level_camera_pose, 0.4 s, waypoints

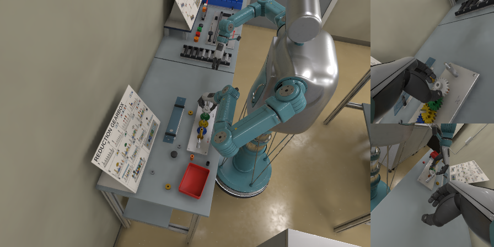R 244 1041 1137, 0 100 0, -40 0 -92, 34, tips 15 22 124, 21 72 126, 4 71 125. L 179 1094 862, 1 100 2, 85 0 -53, 34, tips 15 -23 124, 21 -74 126, 4 -71 125. Base. Camera 1180, 4 82 56, 100 -5 0
R561760534500600500460500408034t500500500i500500500m500500500 L545773465501600502585500447034t500500500i500500500m500500500 B500500500

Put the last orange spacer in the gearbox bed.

L523773437501600501582500443034t500501500i500502500
